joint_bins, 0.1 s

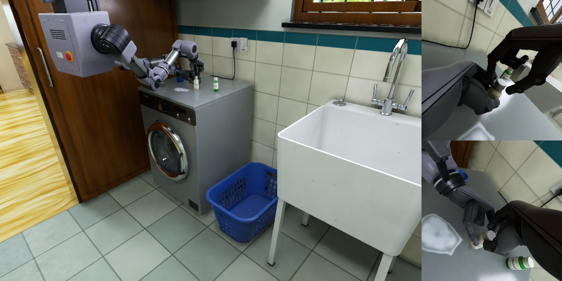R joints 38 -15 85 -3 -87 -15, 646 -135 940, 0 0 -100, 94 33 0, 28, tips 15 26 124, 22 68 126, 5 68 125, -11 40 66, -27 37 59. L joints 52 -17 37 56 -63 -6, 646 -133 901, -36 -81 -46, -91 41 0, 23, tips 15 -29 124, 22 -67 125, 5 -67 125, -12 -43 55, -28 -40 51. Torso joints 421. Base. Camera -657 -1254 1384, 69 54 -48, 60 -80 -3

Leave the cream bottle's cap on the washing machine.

128 128 128 128 128 128 72 128 128 128 128 126 128 128 127 128 128 128 128 128 128 128 128 128 127 128 128 128 23 128 128 128 128 128 128 128 128 128 128 128 128 128 128 128 128 128 128 128
